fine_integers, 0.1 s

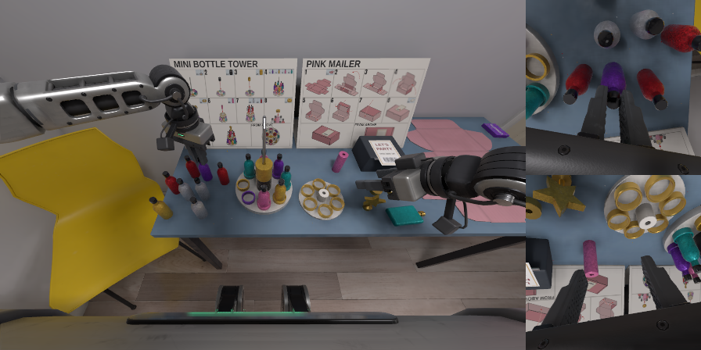R 365 -267 144, 55 28 -79, -45 89 0, 61. L 459 181 115, 0 0 -100, 40 92 0, 15. Base. Head 0 53. Camera 115 0 490, 61 0 -80, 0 -100 0
36537,-26719,14414,-5796,24208,1974,6079,45902,18068,11490,-6407,-30732,-39,1465,0,0,0,-17,9193

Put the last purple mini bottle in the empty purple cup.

36523,-26727,14419,-5796,24206,1974,6079,45902,17869,16190,-7209,-30555,-39,930,0,2,1,-16,9189
